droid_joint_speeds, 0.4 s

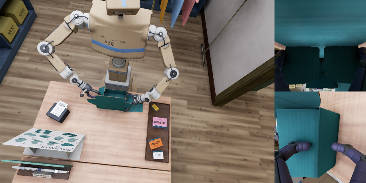R joints 64 45 -109 97 -11 2 -136, 391 -119 75, 23 71 -66, 2 -68 -73, 41, tips 0 -28 128, 0 30 131. L joints 48 35 -83 73 -37 16 -61, 373 115 16, 2 -74 -67, 100 5 -2, 126, tips 0 87 138, 0 -81 141. Torso joints 638. Base. Camera 878 110 1303, -43 7 -90, -11 99 13

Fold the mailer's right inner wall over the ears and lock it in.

[-0.01, -0.09, 0.00, 0.01, -0.03, -0.14, 0.02, 0.64, 0.000, -0.003, 0.001, 0.000, 0.000, 0.000, 0.00, 0.00, 0.00, 0.00, 0.00, 0.00, 0.00, 0.00, 0.000, 0.000, 0.000, 0.000, 0.000, 0.000, 0.000, 0.000, 0.000, 0.000]
